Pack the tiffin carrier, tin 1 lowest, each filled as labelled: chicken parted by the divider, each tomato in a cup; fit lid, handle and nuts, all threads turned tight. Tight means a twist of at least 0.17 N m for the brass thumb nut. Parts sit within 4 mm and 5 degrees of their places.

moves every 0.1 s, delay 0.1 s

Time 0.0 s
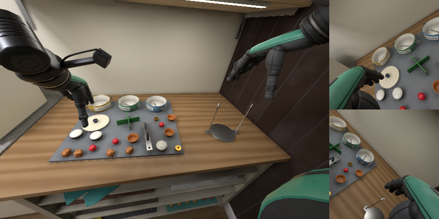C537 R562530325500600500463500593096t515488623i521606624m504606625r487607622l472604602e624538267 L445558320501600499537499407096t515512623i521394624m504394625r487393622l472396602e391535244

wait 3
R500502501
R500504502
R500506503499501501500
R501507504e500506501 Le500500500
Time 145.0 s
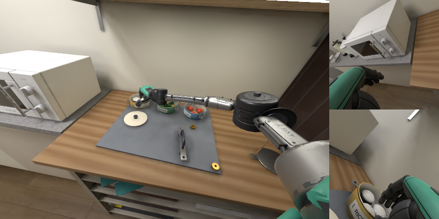C537 R475592402477584549450447569022t515528625i521565626m504565625r488566621l472568609e567546316 L393538278501600499553499415096t515512623i521394624m504394625r487393622l472396602e380533188

hold
hold
R497507498500503500500
R494514498500506500500
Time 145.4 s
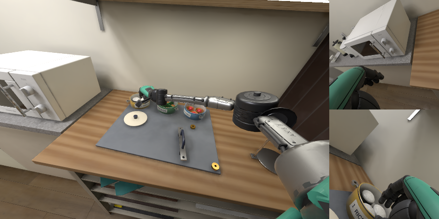C537 R475593402478584549451447569022t515528625i521565626m504565625r488566621l472568609e567547316 L393538278501600499553499415096t515512623i521394624m504394625r487393622l472396602e380533188

R494520497
R497519499
R499517500
R500513500
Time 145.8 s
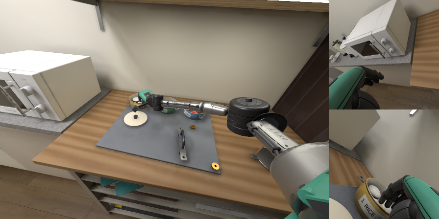C537 R473600401480585550454447571022t515528625i521565626m504565625r488566621l472568609e564551316 L393538278501600499553499415096t515512623i521394624m504394625r487393622l472396602e380533188

R500507500
hold
hold
hold
Rt500504499i500495499m500498500r500498500l500497500
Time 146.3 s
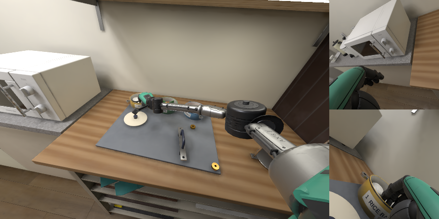C537 R473603401480584550454447571022t515528625i521565626m504565625r488566621l472568609e563553315 L393538278501600499553499415096t515512623i521394624m504394625r487393622l472396602e380533188

Rt500506499i500493499m500496500r500496500l500495500
Rt500506500i500494500m500496501r500496500l500495500
Ri500496500m500495500r500496500l500494500
Rt500503500i500501500m500495500r500496500l500494500
Rt500504500m500499500r500495500l500494500
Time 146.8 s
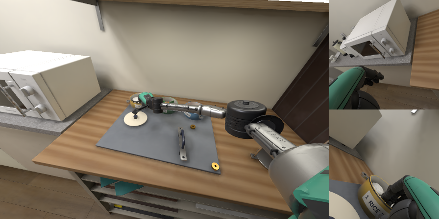C537 R473603401480584550454447571011t515534624i521560626m504561626r488562621l472563609e563553315 L393538278501600499553499415096t515512623i521394624m504394625r487393622l472396602e380533188

Rt500505500r499500500l501494500
Rr500501500l501494500
Rt500505500
Rt500506498i500496499m500497499r500498499l500501500
